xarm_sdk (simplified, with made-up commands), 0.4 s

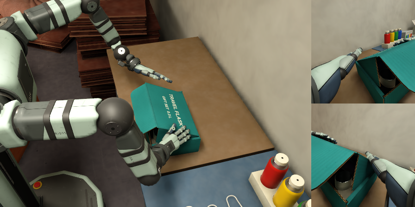R 545 -114 833, 1 70 -71, 96 19 20, 25, tips 49 87 62, 23 120 81, 4 129 86, -15 122 81. L 555 145 854, 2 -69 -73, -97 17 -19, 29, tips 52 -84 64, 23 -120 81, 4 -129 86, -15 -122 82. Base. Camera 336 -740 1673, 19 68 -71, 97 -25 1
right.set_servo_cartesian([544.6, -114.4, 832.6, 164.0, -42.2, 112.2])
right.set_gripper_position(267)
right.move_thumb(48.7, 86.6, 62.3)
right.move_index(22.9, 120.4, 81.4)
right.move_middle(3.7, 128.6, 85.9)
right.move_ring(-14.9, 122.3, 81.3)
left.set_servo_cartesian([554.7, 145.5, 854.1, -165.4, -41.4, -109.7])
left.set_gripper_position(301)
left.move_thumb(52.2, -83.5, 63.8)
left.move_index(22.6, -120.2, 81.4)
left.move_middle(3.6, -129.1, 85.5)
left.move_ring(-15.1, -121.9, 81.7)
base.move(0.0, 0.0, 0.0)

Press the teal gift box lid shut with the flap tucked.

right.set_servo_cartesian([543.9, -114.6, 831.1, 164.4, -42.2, 112.1])
right.set_gripper_position(261)
right.move_thumb(47.3, 86.7, 62.3)
right.move_middle(2.4, 126.8, 88.1)
right.move_ring(-14.4, 121.6, 82.0)
left.set_servo_cartesian([597.5, 63.3, 895.5, -185.3, -38.5, -92.0])
left.set_gripper_position(265)
left.move_thumb(47.1, -87.2, 62.8)
left.move_index(22.4, -120.7, 81.3)
left.move_middle(3.7, -129.2, 85.4)
left.move_ring(-15.0, -121.2, 82.4)
base.move(-0.1, 0.1, 0.0)
